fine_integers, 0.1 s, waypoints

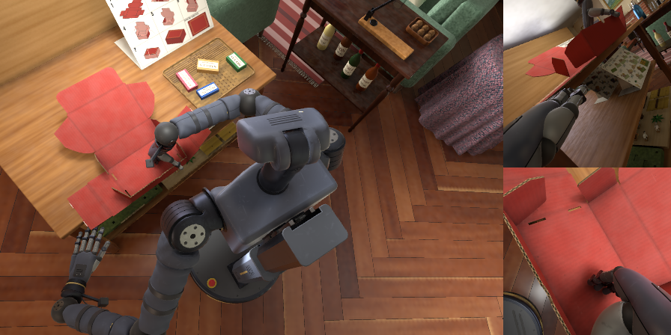R 367 154 823, -37 -25 -90, 73 52 -44, 96, tips 15 -10 123, 21 106 124, 4 106 126, -13 107 121, -28 104 102. L 226 509 694, 40 -30 -87, -69 52 -50, 30, tips 56 -104 75, 27 -143 97, 5 -153 102, -18 -145 97, -40 -123 86. Base. Camera -81 271 1917, 24 -32 -91, -52 -84 16
36721,15411,82336,-13145,-25469,5946,9600,1532,-956,12289,2104,10554,12390,402,10640,12559,-1279,10705,12124,-2819,10429,10227,22553,50911,69438,-12637,25335,-6788,2959,5581,-10352,7479,2685,-14322,9672,465,-15298,10227,-1783,-14512,9724,-4031,-12267,8554,0,0,0

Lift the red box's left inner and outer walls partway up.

36714,15056,81308,-13105,-25201,6404,9600,1474,-745,12297,2109,10602,12372,205,11906,12318,-1273,10785,12096,-2838,10496,10179,22812,51003,70633,-12378,25467,-6842,2878,5661,-10379,7420,2652,-14349,9656,460,-15394,10131,-1726,-14422,9762,-4032,-12265,8557,2,0,-3
